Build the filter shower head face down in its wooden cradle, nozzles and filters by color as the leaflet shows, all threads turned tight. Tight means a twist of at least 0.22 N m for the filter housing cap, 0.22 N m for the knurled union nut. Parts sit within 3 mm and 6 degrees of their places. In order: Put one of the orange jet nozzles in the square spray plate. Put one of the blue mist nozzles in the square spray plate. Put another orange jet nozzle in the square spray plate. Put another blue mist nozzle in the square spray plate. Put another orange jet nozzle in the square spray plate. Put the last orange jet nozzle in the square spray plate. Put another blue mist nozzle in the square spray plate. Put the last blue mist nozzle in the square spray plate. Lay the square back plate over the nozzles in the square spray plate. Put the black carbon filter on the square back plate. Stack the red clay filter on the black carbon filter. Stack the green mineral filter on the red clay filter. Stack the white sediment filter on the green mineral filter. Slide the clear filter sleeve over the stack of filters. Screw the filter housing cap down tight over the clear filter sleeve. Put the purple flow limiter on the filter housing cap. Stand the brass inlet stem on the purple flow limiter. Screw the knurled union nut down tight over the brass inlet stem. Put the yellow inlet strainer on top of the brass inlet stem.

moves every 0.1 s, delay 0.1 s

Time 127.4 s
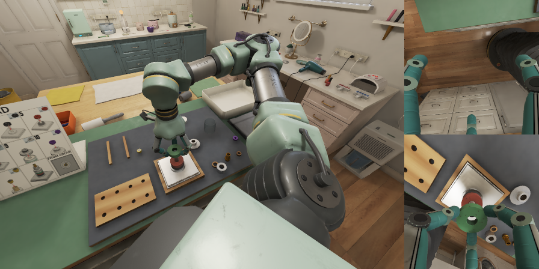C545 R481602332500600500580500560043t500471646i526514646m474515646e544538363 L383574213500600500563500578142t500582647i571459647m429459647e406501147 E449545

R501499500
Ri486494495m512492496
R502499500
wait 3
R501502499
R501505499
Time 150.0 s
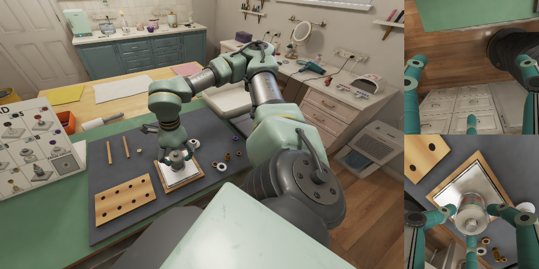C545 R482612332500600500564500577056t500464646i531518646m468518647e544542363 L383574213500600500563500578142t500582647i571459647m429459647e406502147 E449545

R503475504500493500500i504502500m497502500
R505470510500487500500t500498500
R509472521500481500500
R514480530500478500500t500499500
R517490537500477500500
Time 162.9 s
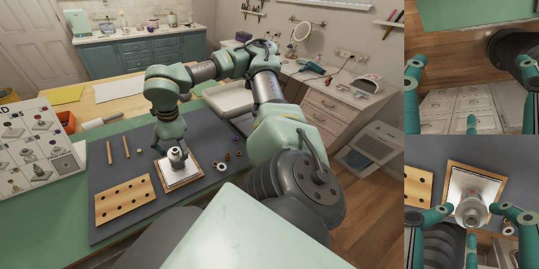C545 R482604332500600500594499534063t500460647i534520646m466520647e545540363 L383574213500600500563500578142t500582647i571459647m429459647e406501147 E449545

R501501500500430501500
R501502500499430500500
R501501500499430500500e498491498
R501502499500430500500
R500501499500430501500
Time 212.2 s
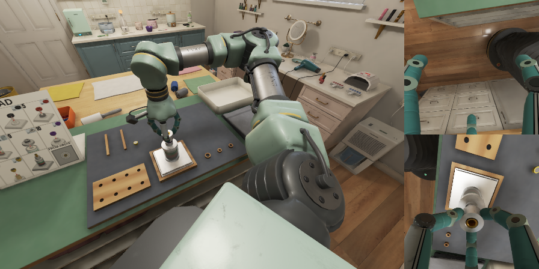C545 R474596343500600500478500597031t500477646i519512646m478512646e542535362 L383574213500600500563500578142t500582647i571459647m429459647e406502147 E449545

hold
R501503499
R501508499i473483482m530481480
R501510499
R501509499
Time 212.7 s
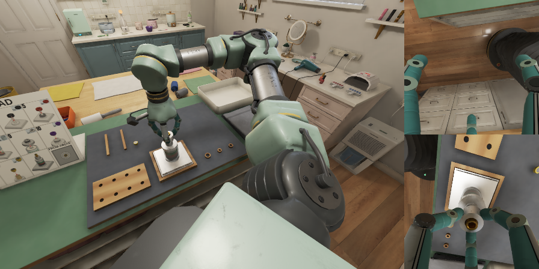C545 R474597343500600500478500597031t500477646i519512646m478512646e542536362 L383574213500600500563500578142t500582647i571459647m429459647e406502147 E449545

R501505500
hold
hold
R502499499500516500500
R501499500500534500500
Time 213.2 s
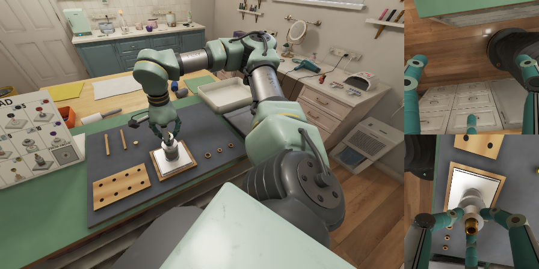C545 R474599343500600500478500597031t500477646i519512646m478512646e542537363 L383574213500600500563500578142t500582647i571459647m429459647e406502147 E449545

R501499500500553500500
R501499500500564500500
R501499500500570500500
R501499500500572500500
R501499500501573500500
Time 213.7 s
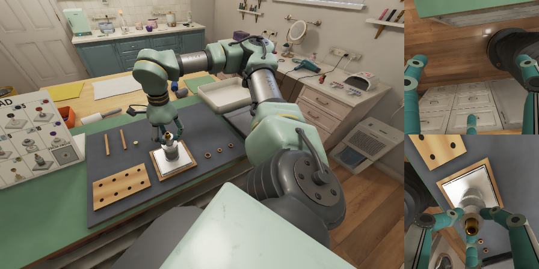C545 R474599343500600499553500585031t500477646i519512646m478512646e542539363 L383574213500600500563500578142t500582647i571459647m429459647e406502147 E449545

R501499499501573500500
R502499499501573500500
R502499499500572500500
R502499499500572500500
R501499499500572500500
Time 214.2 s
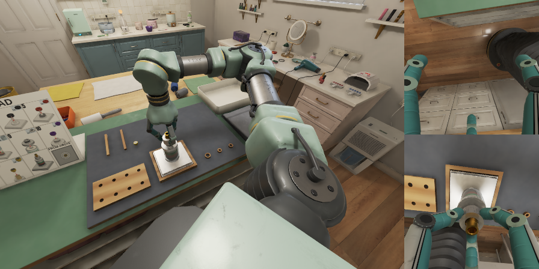C545 R474599343500600500600500499031t500477646i519512646m479512646e542544364 L383574213500600500563500578142t500582647i571459647m429459647e406502147 E449545

R501499499501573500500
R501499499501573500500
R501499499500573500500e498509501
R501499499500573500500
R501499499500573500500
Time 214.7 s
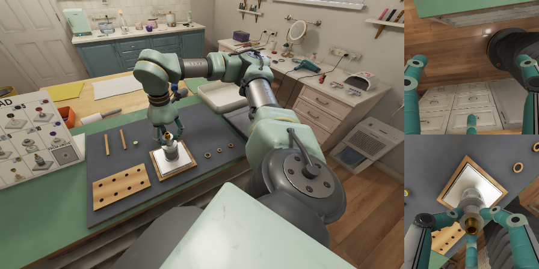C545 R475600343500600500551500414031t500477646i519512646m479512646e541548364 L383574213500600500563500578142t500582647i571459647m429459647e406502147 E449545

R501499499500573499500
R501499499500572500500
R501499499500573500500
R501499499500573500500
R501499499500573500500
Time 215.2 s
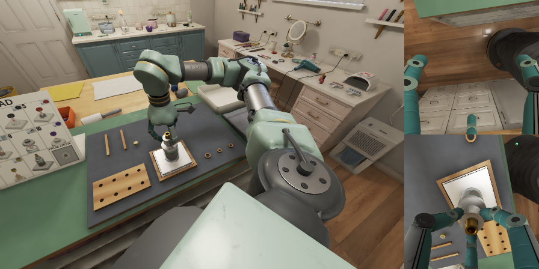C545 R475600343500600500453500412031t500477646i519512646m479512646e541553364 L383574213500600500563500578142t500582647i571459647m429459647e406502147 E449545

R501499499499573500500
R501499499500569500500
R501499499500550500500
hold
R501499500
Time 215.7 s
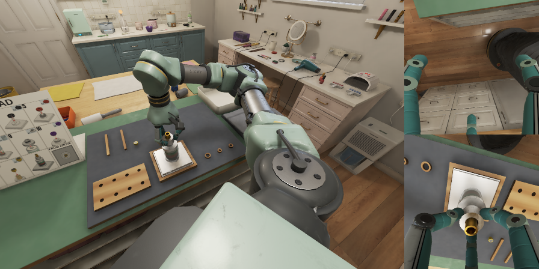C545 R475600343500600500401500483031t500477646i519512646m479512646e539559364 L383574213500600500563500578142t500582647i571459647m429459647e406502147 E449545

R501499500499502500500
hold
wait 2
Rt500513495i485491493m516489492
R501499500500499500500t500499500i499500500m501500500
R501500500500497500500t500499500i501501500m499501500
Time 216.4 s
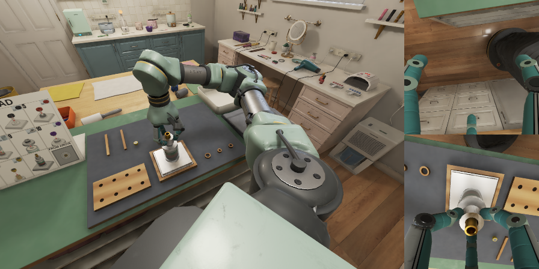C545 R475600343500600500401500487031t500477646i520512646m478512646e539559364 L383574213500600500563500578142t500582647i571459647m429459647e406502147 E449545

R501500500500492500500t500498500i502501500m498501500
R501500500500476500500t500497500i502501500m497501500
R501499500500459500500t500495500i504502500m496502500
R501499500500444500500t500495500i505502500
R501499499500436500500m499501500
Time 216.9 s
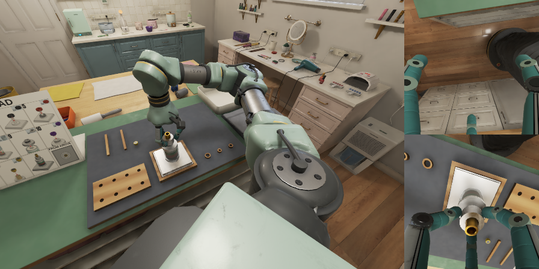C545 R475600343500600500406500466039t500473647i523514647m475514647e539558364 L383574213500600500563500578142t500582647i571459647m429459647e406502147 E449545

R501499499500433501500t500499500i502501500
R501498499500431501500
R501498499500431500500
R501498500500431500500
R501499500500432500500
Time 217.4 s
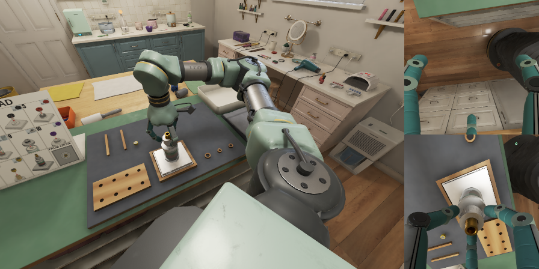C545 R475600343500600500471500404045t500469647i527516647m474515647e541553364 L383574213500600500563500578142t500582647i571459647m429459647e406502147 E449545

R501499500500432500500
R501499499500432500500
R501499499500431500500
R501499499500431500500
R501499499500431500500
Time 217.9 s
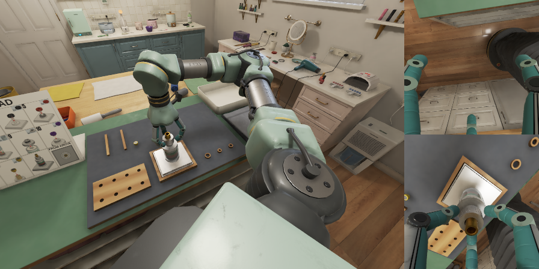C545 R475600343500600500562500422045t500469647i527516647m474515647e541548364 L383574213500600500563500578142t500582647i571459647m429459647e406502147 E449545

R501498499500431500500
R501498499500431501500
R501498499499432500500
R501499500500432500500
R501499500500432500500
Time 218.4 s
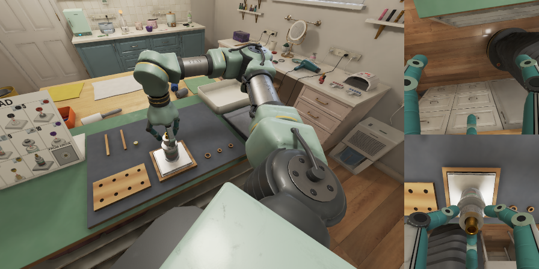C545 R475600343500600500600500508045t500469647i527516647m474515647e542544364 L383574213500600500563500578142t500582647i571459647m429459647e406502147 E449545

R500499500500431501500
R501499499500431500500
R501498499500431500500
R501499499500431500500e499488498
R501499499500431500500
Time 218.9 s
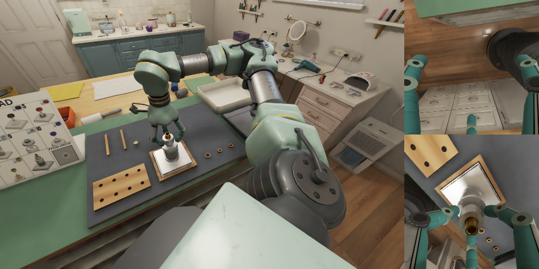C545 R475600343500600500550500587045t500469647i527516647m474515647e542541363 L383574213500600500563500578142t500582647i571459647m429459647e406502147 E449545

R501499499500432500500
R501498500500432500500
R501498500500431500500
R501498500500435500500
R501499499500453500500
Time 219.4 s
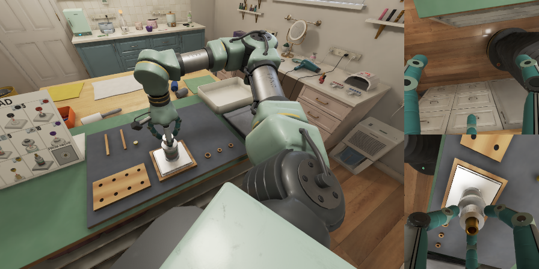C545 R475600343500600500457500590045t500469647i527516647m474515647e543536362 L383574213500600500563500578142t500582647i571459647m429459647e406501147 E449545

R501499499500474500500
hold
hold
hold
hold
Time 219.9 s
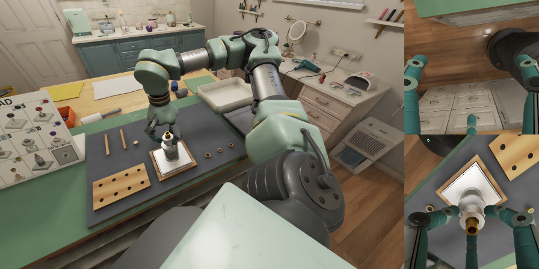C545 R475600343500600500424500565045t500469647i527516647m474515647e543535362 L383574213500600500563500578142t500582647i571459647m429459647e406501147 E449545

Rt500506500i496497500m505497500
R501499499500501500500
R501499499500502500500t500506500i496497500
R501499499500505500500t500506500i496497500m505497500
R501499499500517500500t500501500i495498500m501499500
R501499499500532500500t500506497i493496497m507495496
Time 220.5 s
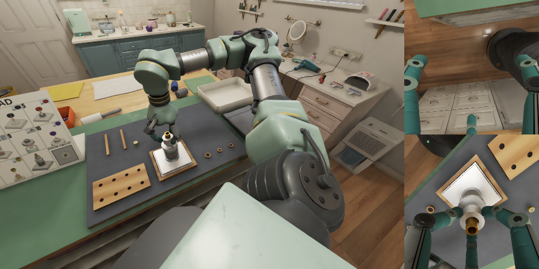C545 R475600343500600500426500567035t500476647i523513647m478513647e542535362 L383574213500600500563500578142t500582647i571459647m429459647e406501147 E449545

R501499499500549500500t500511494i486493493m514491492
R501499499500560500500t500514494i483492492m517489491
R501499499500567500500m516490492
R501498499500569500500i483493492m516490492
R501498499500570500500t500514494i482492491m517489491
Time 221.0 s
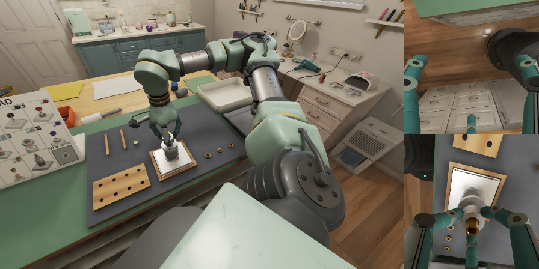C545 R475600343500600500490500599032t500477646i522511646m479512646e542537363 L383574213500600500563500578142t500582647i571459647m429459647e406501147 E449545

R501498499500570500500i480491491m519489491
R501498499500570500500e497506501
R501498499500570500500i480492491
R501498499500570500500
R501498499500570500500
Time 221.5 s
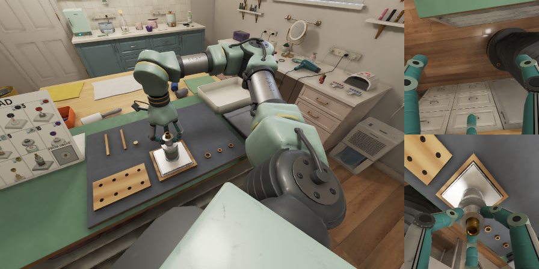C545 R475600343500600500577500563032t500477646i522511646m480512646e542541363 L383574213500600500563500578142t500582647i571459647m429459647e406502147 E449545

R501498499500570500500
R501498499500571500500
R501498499500571500500
R501498499500570500500
R501498499500570499500
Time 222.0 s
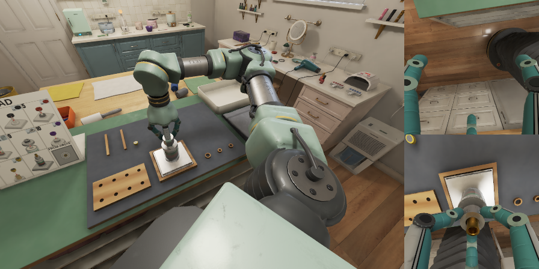C545 R474600343500600500595500470032t500477646i522511646m480512646e542545364 L383574213500600500563500578142t500582647i571459647m429459647e406502147 E449545

R501498499500570499500
R501498499500570499500
R501498499501570500500i480493490m518488490
R501498499501570500500
R501498499500570500500
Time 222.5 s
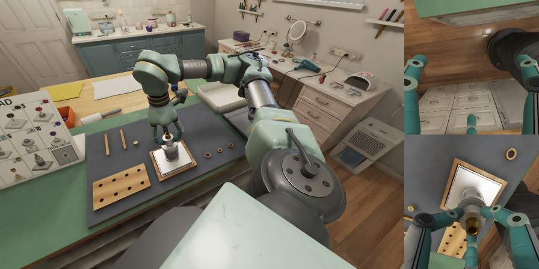C545 R474600343500600500527500404031t500477646i522512646m479512646e541550364 L383574213500600500563500578142t500582647i571459647m429459647e406502147 E449545

R501498499500570500500
R501498499500570500500
R501498499500570500500e496509500
R501498499500570500500
R501498499500570500500
